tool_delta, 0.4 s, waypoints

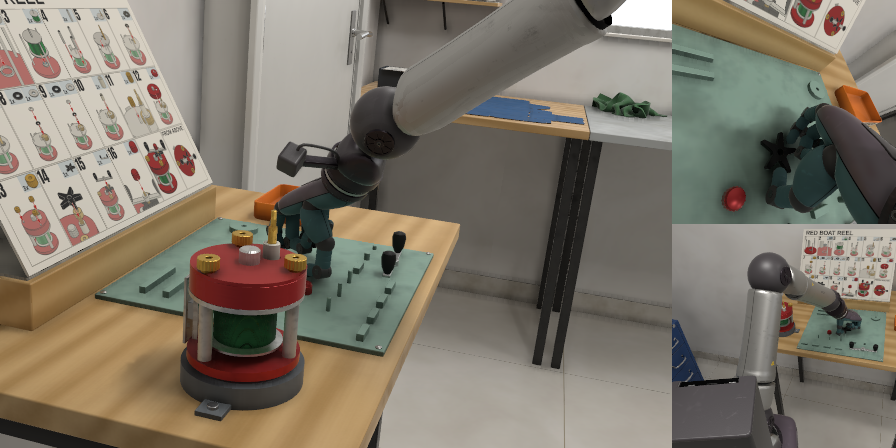R -18 342 894, 0 100 0, -63 0 78, 20, tips 17 23 106, 17 71 107, 6 44 74, -10 41 66, -22 39 59. Base. Camera 339, 3 29 96, 100 -8 0

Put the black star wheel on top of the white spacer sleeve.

R500500501500500500493t500505500i501493500m500500500r500500500l500500500
